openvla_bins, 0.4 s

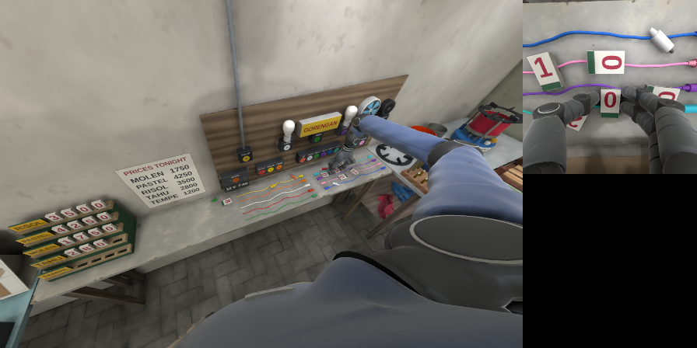R 509 -31 1166, 0 66 75, -96 21 -18, 36, tips 0 -30 176, 15 28 178, -15 29 177. Base. Head -21 49. Camera 884, 0 -66 -76

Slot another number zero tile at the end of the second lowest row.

128 128 128 128 128 128 27 128 133 129 128 123 128 128 124 128 128 128 128 128 128
